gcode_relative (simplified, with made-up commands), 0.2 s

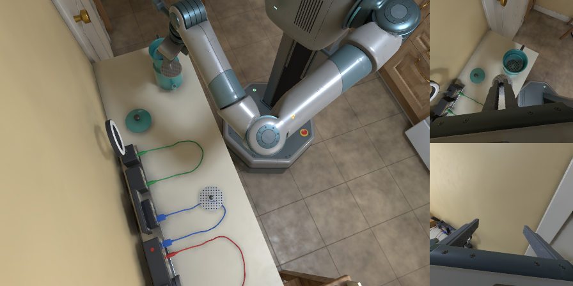R 492 -411 1433, 95 7 -29, 7 -100 -1, 128. L 480 -192 1119, 9 -36 -93, -97 -24 0, 13. Base. Camera 784 322 1917, -25 -25 -94, -72 70 1

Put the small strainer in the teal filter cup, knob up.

T1 G91 G1 X-0.1 Y-0.3 Z-0.2
T2 G91 G1 X-17.7 Y-40.9 Z2.9 A0.0 B-0.3 C-6.1 S7.7
